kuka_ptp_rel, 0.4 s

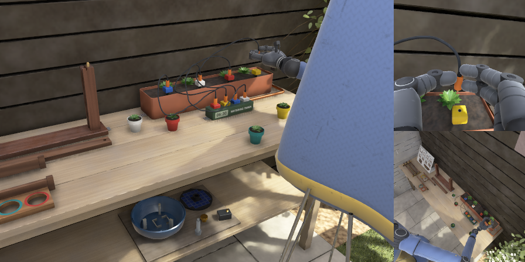R joints 46 74 -93 84 52 -30 171, 833 -821 218, 92 -38 1, -38 -92 0, 5, tips 0 -15 157, 15 10 159, -15 14 159. Torso joints 813. Base. Camera -83 630 687, 59 -66 -47, -74 -67 2

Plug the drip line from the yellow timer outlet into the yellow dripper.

PTP_REL {A1 -6.52, A2 -2.72, A3 6.62, A4 -4.50, A5 -0.17, A6 2.74, A7 0.17}
GRIP(0.0)
